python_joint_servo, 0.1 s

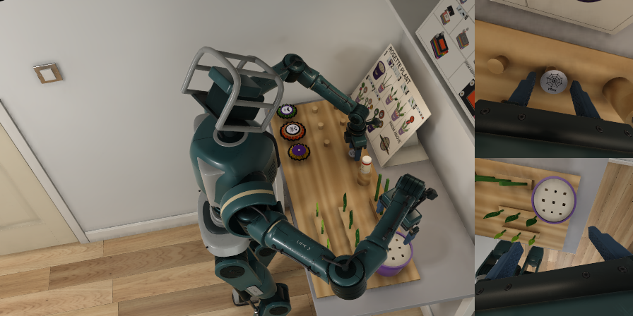R joints 103 56 -95 102 104 -92 24, 449 -257 301, -5 10 -99, 36 -92 -11, 110. L joints 78 39 -108 79 86 -63 41, 507 247 41, 0 0 -100, -1 -100 0, 58. Torso joints 468. Base. Camera 5 -1004 1609, 2 65 -76, 98 -15 -10
right.servo_j([1.796, 0.985, -1.657, 1.774, 1.819, -1.605, 0.420])
right.gripper.move(0.110)
left.servo_j([1.364, 0.686, -1.886, 1.371, 1.495, -1.107, 0.718])
left.gripper.move(0.058)
torso.move(0.468)
base.move(0.000, 0.000, 0.000)

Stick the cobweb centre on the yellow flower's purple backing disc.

left.servo_j([1.366, 0.686, -1.888, 1.374, 1.490, -1.106, 0.720])
